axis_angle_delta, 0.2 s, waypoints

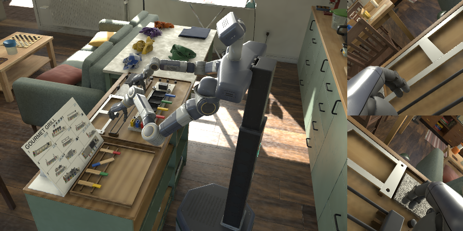R 682 -188 74, 0 0 -100, 99 16 0, 73, tips 15 2 125, 23 91 126, 6 90 125, -10 40 66, -21 39 59. L 627 134 70, 3 1 -100, -99 -17 -4, 54, tips 15 -12 124, 24 -81 125, 6 -81 125, -10 -40 66, -21 -39 60. Base. Camera -255 1375 1154, 32 -75 -58, -91 -41 3

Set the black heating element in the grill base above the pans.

right position: -0.2 0.1 -1.9; rotation: 0.00 0.18 -0.98 0.4; gripper: 6.7; thumb: 0.0 0.4 0.0; index: 0.0 -0.3 0.0; middle: 0.0 -0.4 0.0; ring: 0.0 0.0 0.0; little: 0.0 0.0 0.0
left position: -0.1 0.1 -2.0; rotation: -0.64 0.76 0.05 0.3; gripper: 5.5; thumb: 0.0 0.0 0.0; index: 0.0 -0.1 0.0; middle: 0.0 -0.1 0.0; ring: 0.0 0.0 -0.1; little: 0.0 0.0 0.0
base: 0.0 0.0 0.0
